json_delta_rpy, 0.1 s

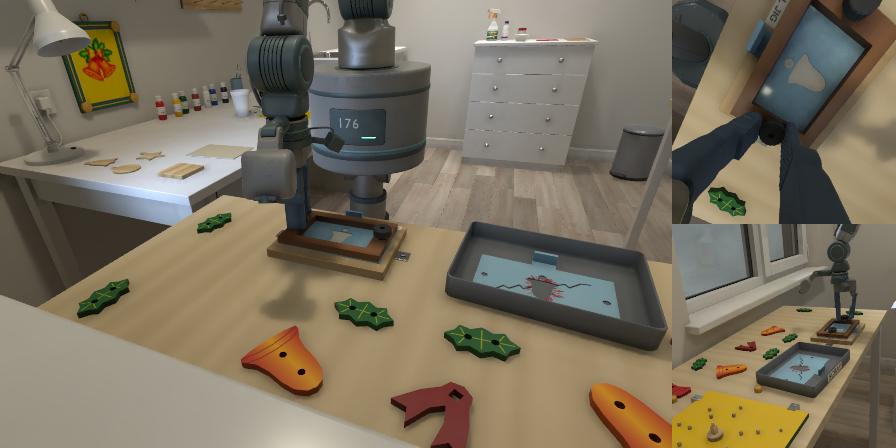R 582 -17 44, -1 0 -100, 99 14 -1, 29. Base. Camera 1124 205 340, -85 -24 -47, -25 97 -3

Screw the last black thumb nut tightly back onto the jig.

{"arm": {"grip": 0.00}}
